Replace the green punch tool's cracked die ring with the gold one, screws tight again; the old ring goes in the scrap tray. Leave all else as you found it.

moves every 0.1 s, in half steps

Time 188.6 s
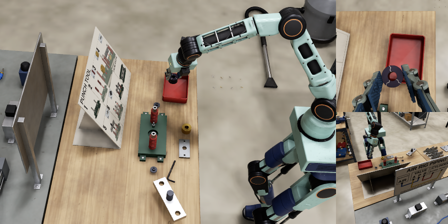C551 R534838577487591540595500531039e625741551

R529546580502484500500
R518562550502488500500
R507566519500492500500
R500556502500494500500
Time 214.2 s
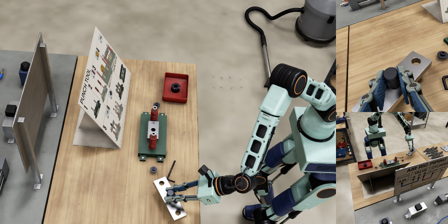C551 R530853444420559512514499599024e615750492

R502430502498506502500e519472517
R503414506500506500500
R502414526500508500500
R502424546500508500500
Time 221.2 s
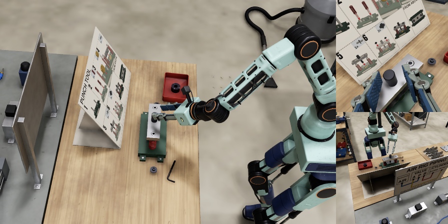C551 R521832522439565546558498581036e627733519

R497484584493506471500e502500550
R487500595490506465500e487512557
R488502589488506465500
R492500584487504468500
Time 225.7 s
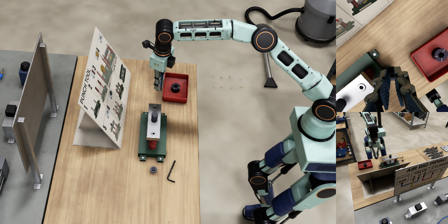C551 R517836559499600500540500592011e606763553

R490492414500468498500e490502473
R491502422500474500500
R494506436500482500500
R496514460500488500500
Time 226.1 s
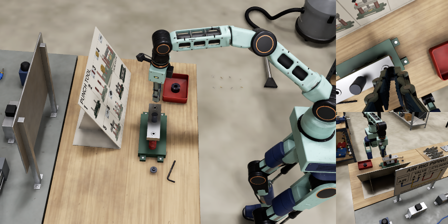C551 R515835542499600501522499598011e603763547

R497522484500492500500
R499516496
hold
hold
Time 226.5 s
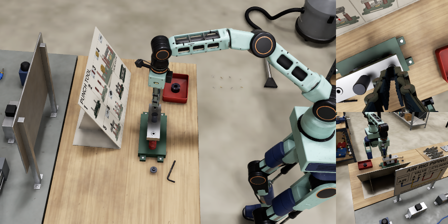C551 R515838540499600501518499598011e603763547

hold
R496508503
R496514503498500500500
R496514501
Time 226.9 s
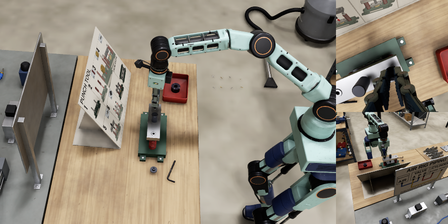C551 R515839540499600501518500598011e602764547

R498510500
R500508500
R500508500
hold
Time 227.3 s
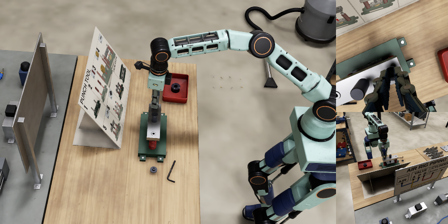C551 R514842540499600500518500598011e602765548

hold
R500502500500546498500
R500504500500590498500
R500502500500604500500
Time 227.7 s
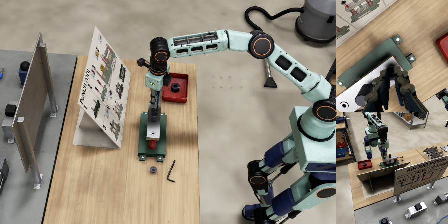C551 R514842540500600500549500587011e602764546

R500502500500608500500
R498502500500608498500
R498502498500608498500
R498502498500606500500
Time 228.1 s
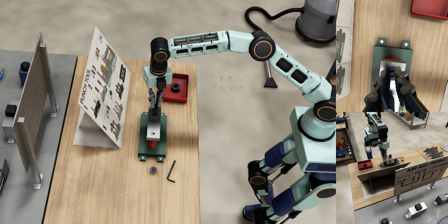C551 R515842540500600499597500525011e602763543

R498502498500606500500
R498502498500608500500
R498502498500608500500
R498502498500606500500
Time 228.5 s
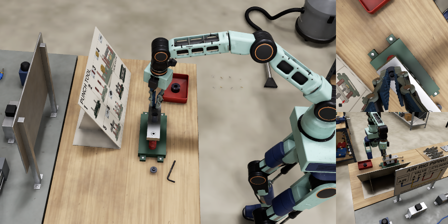C551 R515842540499600500585500447011e602760539

R496502499500606498500e498502486
R496502499500608498500
R496502499500606500500
R496502499500608502500
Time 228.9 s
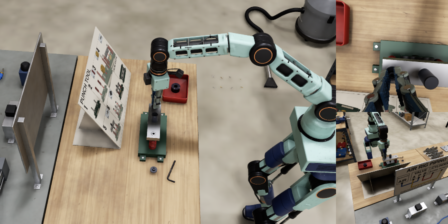C551 R515842540500600500521500402011e602760536

R496502499500608502500
R496502499500606500500
R496502499500606500500
R496502501500606500500
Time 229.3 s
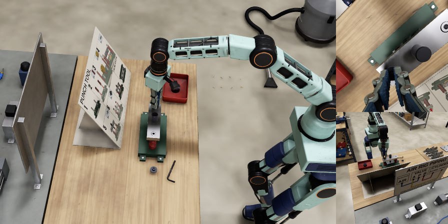C551 R515842540500600500444500417011e601760532

R496502501500608500500
R496502501500606500500
R496502501500608500500
R498502500500608500500
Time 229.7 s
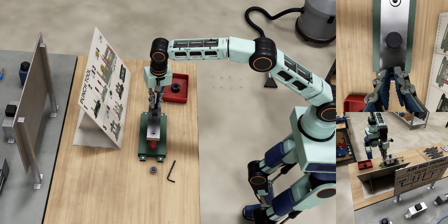C551 R515842540500600500401500483011e601760528

R498502500500608500500
R498502500500606500500
R498502500500598500500
R498502500500562500500
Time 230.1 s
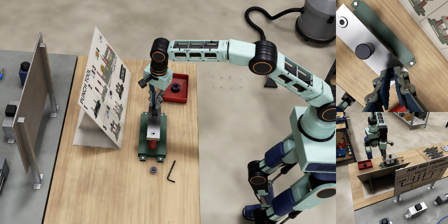C551 R515842540499600500413500550011e601759524

R498502500500524500500
hold
hold
R498502500500498500510
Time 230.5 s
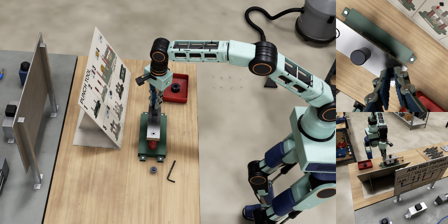C551 R515842540499600500425500566011e601760524

R498502500500498500509
hold
hold
R502498500500492500512
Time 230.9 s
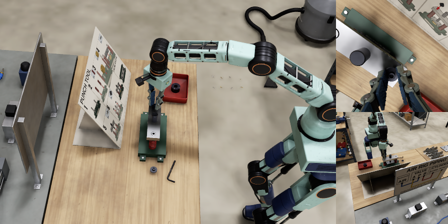C551 R514842540499600500424500565020e601760524

R500498500502456500500
R500498500502416500500e501498520
R500500500500398500500
R500498502500392500500
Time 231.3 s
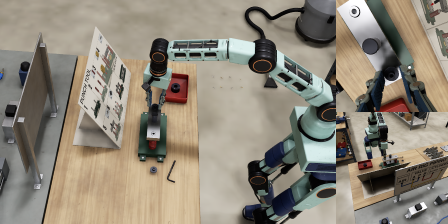C551 R514842540500600500402500519032e601759527

R500498500500392500500
R500498498500394502500
R500500500500394502500
R500500500500392500500
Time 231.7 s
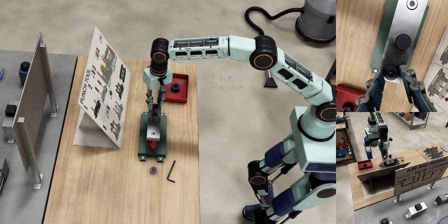C551 R514842540499600500419499441032e602759531

R500500500500394500500
R500502500500392500500
R502500500500394500500
R500500500500394500500
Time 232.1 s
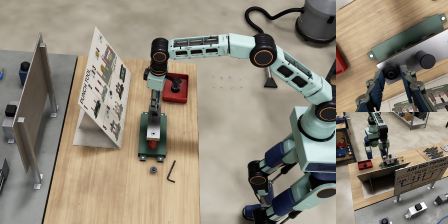C551 R514842540500600500485500401032e602759534

R500500500500392500500
R500502502502394502500
R500500500500394502500
R500498500500394500500
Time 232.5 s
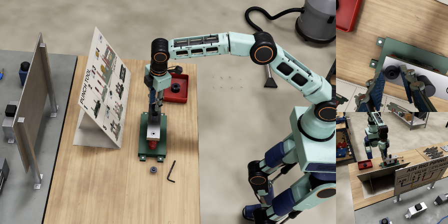C551 R514842540499600500562500421032e602760538

R500500500500394500500
R500502500500394500500
R500500500500392500500
R500500500500394502500
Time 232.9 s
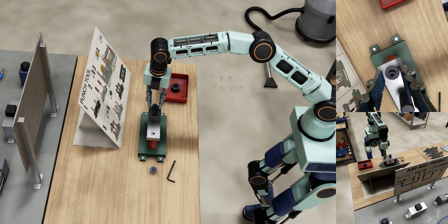C551 R514842540500600500600500490032e602762541

R500500500500394502500e504506522
R500500500500392500500
R500502502502394500500
R500502500500394502492
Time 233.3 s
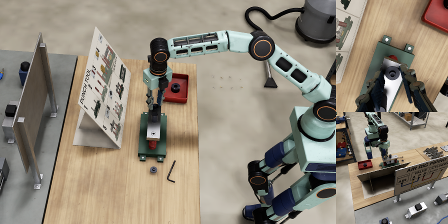C551 R514842540500600500576500565032e602763545

R502502500500392500500
R500502500500402500500
R498502500500440500500
R500500500500478500500
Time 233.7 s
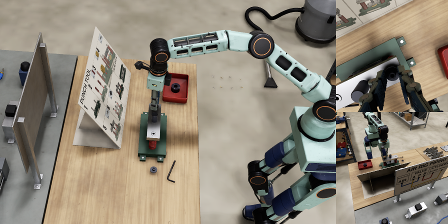C551 R514842540500600500523500597024e602765547

hold
R500500498500500500476
R500500500
hold
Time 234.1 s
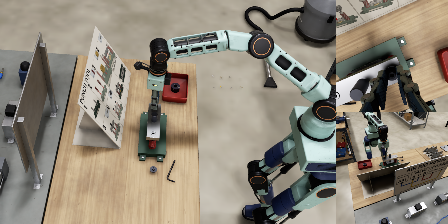C551 R514842540500600500518500598014e602765547

hold
hold
hold
R500502500500546500500
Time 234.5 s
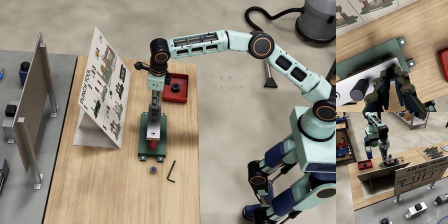C551 R514842540500600500518500598011e602765547

R500502500500590500500
R500502500500604500500
R500502500500606500500
R500502498500606500500
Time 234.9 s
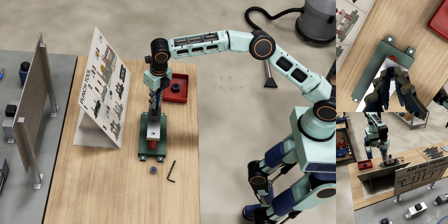C551 R514842540499600500579501561011e602763544

R500500498500606498500e498498488
R500500498500608498500
R500500498500606500500
R500500498500606500500
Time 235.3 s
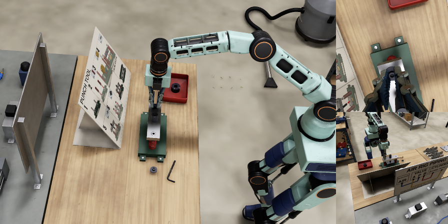C551 R515842540500600500599500485011e602761541

R498500498500606500500
R498500498500608500500
R498500498500606500500
R498500498498608500500
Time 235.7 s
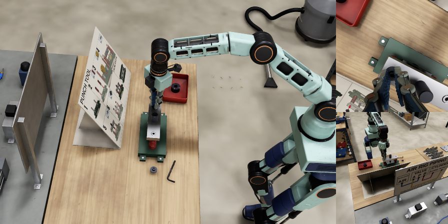C551 R515842540500600500558500418011e602760538

R498500498498608500500
R498500498500608500500
R496500499500606500500
R496500501500606500500
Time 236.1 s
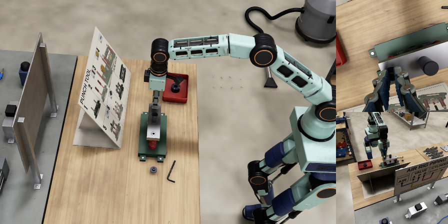C551 R515842540500600500481500402011e602760534

R496500501500608500500
R496500501500606500500
R498500500500606500500
R498500500500608500500
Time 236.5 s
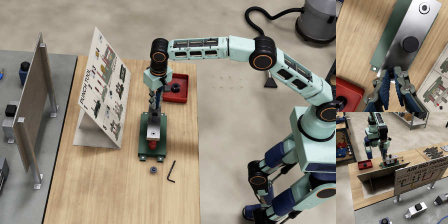C551 R515842540500600500416500445011e601760530

R498500500500608500500
R498500500500606500500e500500490
R498500500500606500500
R498500500500608500500
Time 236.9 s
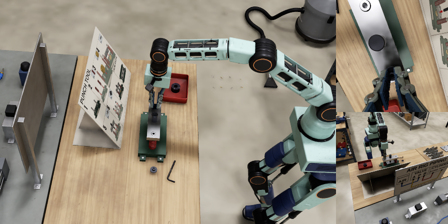C551 R515842540500600500403500523011e601760527

R498500500500600500500
R498500500500562500500
hold
hold
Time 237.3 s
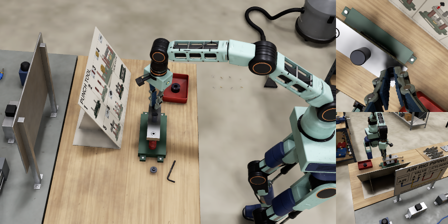C551 R515842540500600500424500565011e601760525

R498500500500500500500
hold
R498500500500500500510
R498500500500498500509
hold
